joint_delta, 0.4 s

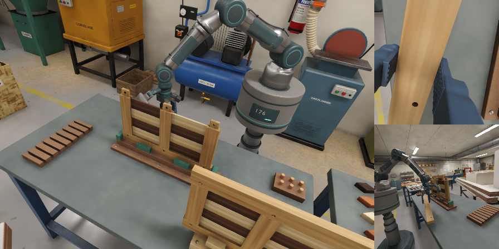R joints 50 58 82 10 43 49, 449 -462 850, 5 12 -99, 96 -29 1, 49. Torso joints 255. Base. Camera 1249 -82 1535, -74 -24 -63, -39 92 10

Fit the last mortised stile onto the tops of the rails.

R522480484608589553486 B500500500
